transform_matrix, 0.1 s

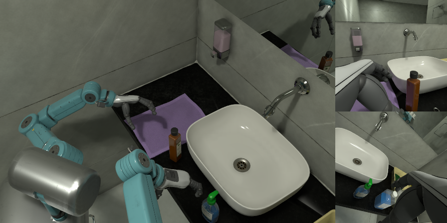R 466 37 317, 0 0 -100, 100 0 0, 96, tips 15 -12 123, 21 106 124, 4 106 125. L 395 437 201, 43 -55 -72, -88 -43 -20, 86, tips 15 3 124, 21 -97 125, 4 -97 125. Base. Camera 408 -455 1235, 6 66 -75, 99 -14 -4
right matrix: 0.000 1.000 -0.001 0.466 1.000 0.000 0.001 0.037 0.001 -0.001 -1.000 0.317; gripper: 0.096; thumb: 0.015 -0.012 0.123; index: 0.021 0.106 0.124; middle: 0.004 0.106 0.125
left matrix: 0.202 -0.878 0.433 0.395 -0.716 -0.434 -0.547 0.437 0.668 -0.200 -0.717 0.201; gripper: 0.086; thumb: 0.015 0.003 0.124; index: 0.021 -0.097 0.125; middle: 0.004 -0.097 0.125
base: 0.000 0.000 0.000

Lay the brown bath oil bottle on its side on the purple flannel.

right matrix: 0.001 1.000 -0.001 0.466 1.000 -0.001 0.001 0.037 0.001 -0.001 -1.000 0.316
left matrix: 0.196 -0.831 0.521 0.399 -0.612 -0.519 -0.596 0.439 0.766 -0.202 -0.610 0.181; thumb: 0.015 0.004 0.124
